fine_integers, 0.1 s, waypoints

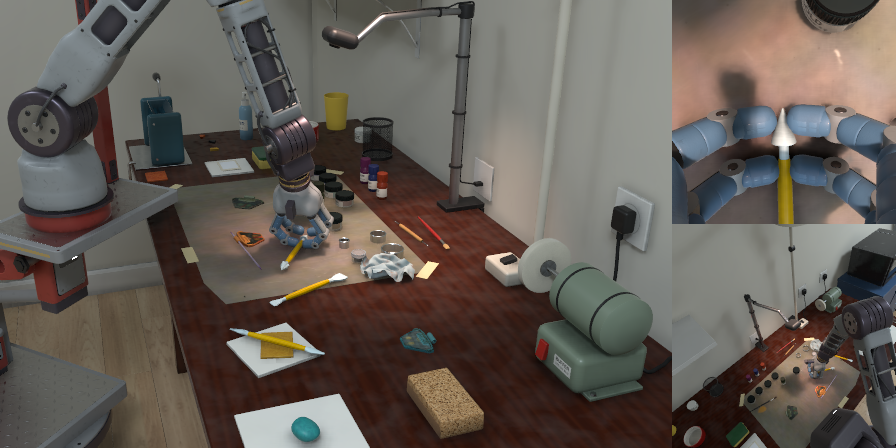R 703 224 4, -6 31 -95, 98 20 0, 5, tips 18 -12 130, 18 10 131, -18 11 131, -18 -11 131. Base. Camera 1383 -991 648, -41 82 -40, 89 45 0
70297,22406,432,-18220,-22265,-2973,547,1840,-1157,13049,1842,990,13089,-1842,1072,13076,-1842,-1093,13078,0,0,0

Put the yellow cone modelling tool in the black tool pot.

70359,22341,491,-18220,-22267,-2975,17,1840,-505,13058,1842,353,13094,-1842,1172,13076,-1842,-1193,13078,23,-38,2
